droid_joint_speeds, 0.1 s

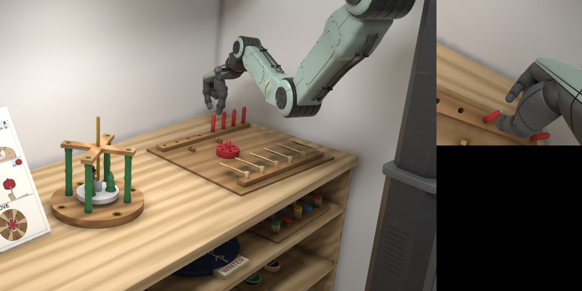R joints 23 36 68 8 -64 -17, 776 -252 109, 5 -7 -100, 99 -14 6, 16, tips 20 31 149, 21 81 150, 8 52 90, -13 48 80. Torso joints 718. Base. Camera -594 1101 726, 66 -66 -36, -69 -72 7

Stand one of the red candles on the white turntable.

[0.00, -0.04, -0.09, 0.01, 0.13, -0.02, 0.91, -0.001, 0.030, 0.000, 0.000, -0.029, 0.000, 0.000, 0.000, 0.000, 0.000, 0.000, 0.000, 0.000, 0.000, 0.000, 0.00]
